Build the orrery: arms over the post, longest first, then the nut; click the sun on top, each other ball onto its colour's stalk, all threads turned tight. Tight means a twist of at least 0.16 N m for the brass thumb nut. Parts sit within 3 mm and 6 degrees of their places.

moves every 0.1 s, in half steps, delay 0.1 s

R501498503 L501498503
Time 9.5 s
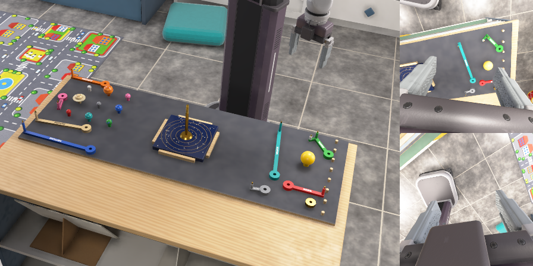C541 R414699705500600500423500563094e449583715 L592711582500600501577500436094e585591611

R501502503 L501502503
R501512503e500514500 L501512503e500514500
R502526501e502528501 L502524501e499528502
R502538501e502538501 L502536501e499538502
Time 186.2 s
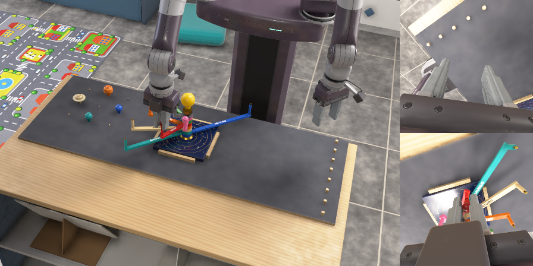C541 R483753547499600499408500540015e497644593 L606744549500600500414500450054e606624582

R497502507
R495502506
R494500504
hold
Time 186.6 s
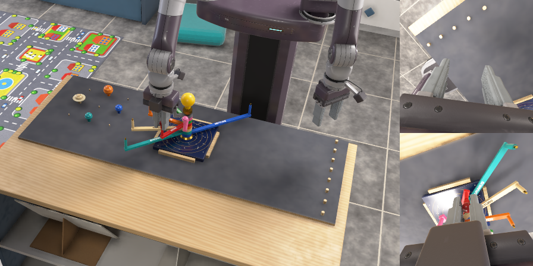C541 R483753547500600499409500540015e496644593 L606744550500600500414500449054e606624582

R493500501
R494502499
R496500498
R498500499
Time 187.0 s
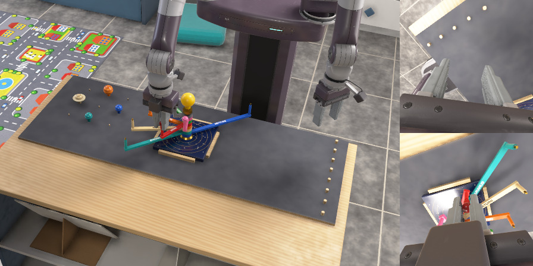C541 R483754547500600500409500540015e496645592 L606744550500600500414500449054e606624582

R499502502
R498502504
R498502504
hold
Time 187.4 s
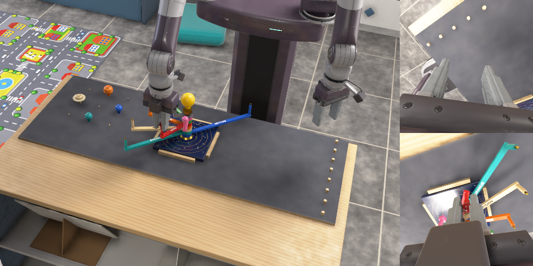C541 R483754547500600500409500540015e496645592 L606744550500600500414500450054e606624582

hold
hold
R499504502
R499508502
R499512502
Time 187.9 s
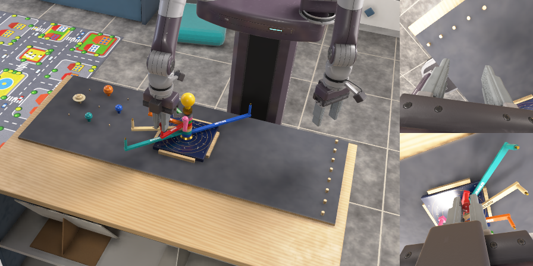C541 R483755547500600500409500540015e496646592 L606744550500600500414500450054e606624582

R499516502
hold
hold
hold
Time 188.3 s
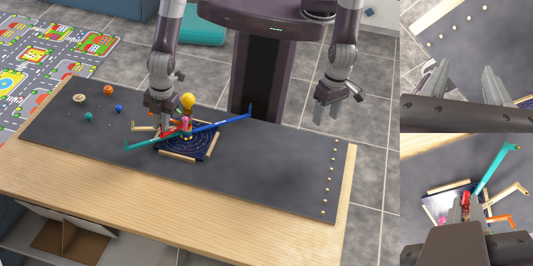C541 R483755547500600500409500540015e496646592 L606744550500600500414500450054e606624581

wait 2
R498508504
R498502504500500500512
hold
R499498502
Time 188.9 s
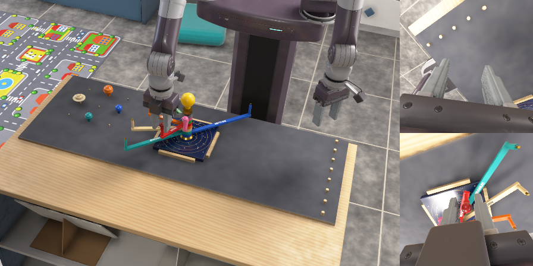C541 R483756547500600500409500540027e496646592 L606744549500600500414500450054e606624581

hold
R501490503
R497470505
R490448513500500500504
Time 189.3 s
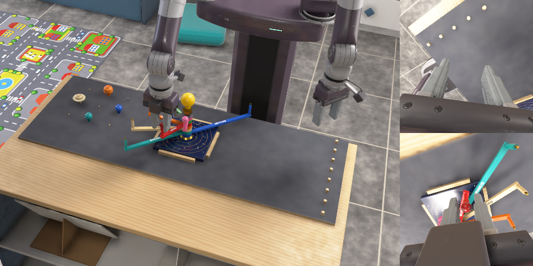C541 R483753548500600500409500540027e496644593 L606744550500600500414500449054e606624582

R469454541
R447472570500500500503
R436494583
R433512585501500498503
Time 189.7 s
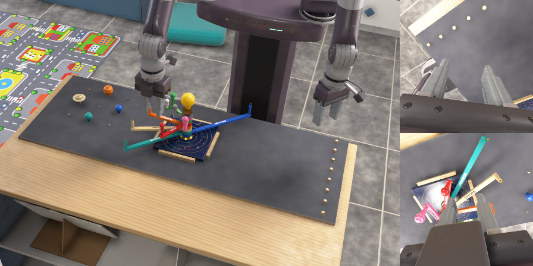C541 R473746560500600499408500540034e490635600 L606744550500600500414500450054e606624582

R433524585
R434528584502500501503
R435530584
R436530583
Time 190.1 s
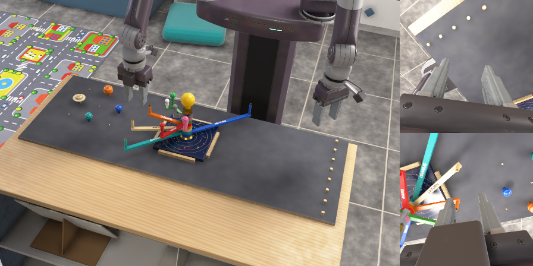C541 R459752577500600500408500540040e479635607 L606744550500600500414500449054e606624582

R435532584
R434532584499500502505
R434532584
R436530583502500501503
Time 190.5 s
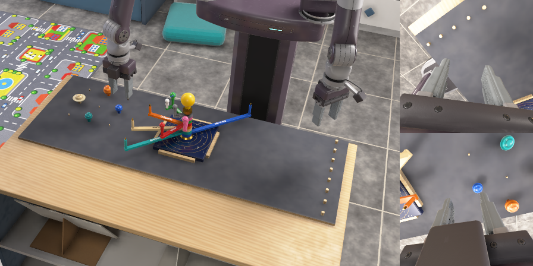C541 R444759595500600499408501540045e466639616 L606744550500600500414500450054e606624582

R436532583
R438530579
R449524564
R463518549
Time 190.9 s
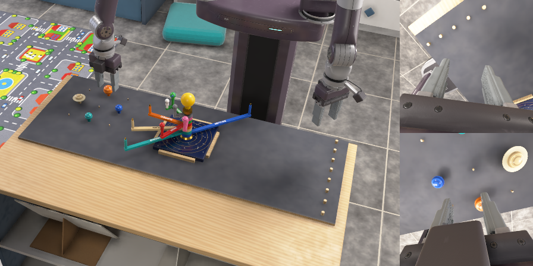C541 R432766611501600500408501540048e456645626 L606744550500600500414500449054e606624581

R480510528
R493502510499500502503
hold
hold
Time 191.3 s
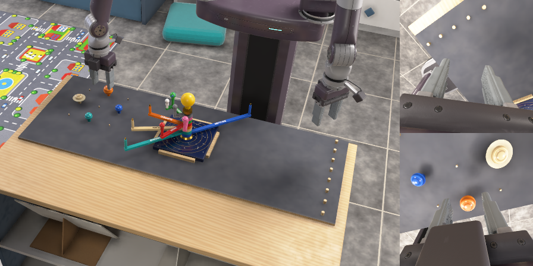C541 R429767615500600500408500540051e454646629 L606744550500600500414500450054e606624581

hold
R502498501
hold
R504498500
hold
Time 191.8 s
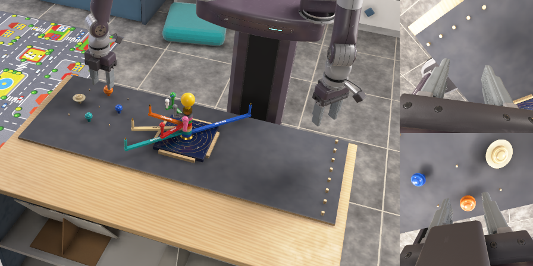C541 R429767615500600500408500540051e454646629 L606744550500600500414500450054e606624581

R503498499
hold
hold
R506510516
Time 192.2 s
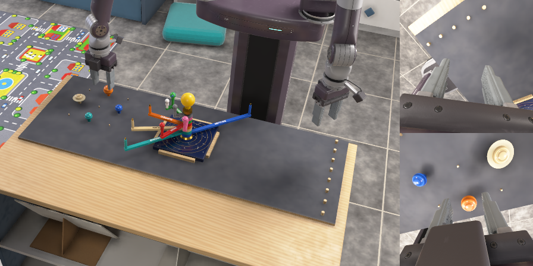C541 R429767614500600500408500540051e454646628 L606744550500600500414500450054e606624581

R513524528
R514534527
R508540520
R504536511
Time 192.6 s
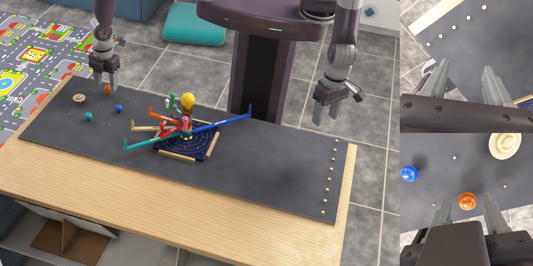C541 R431774619500600500408500540051e452651630 L606744550500600500414500450054e606624581

R503526504
R504514502
hold
hold
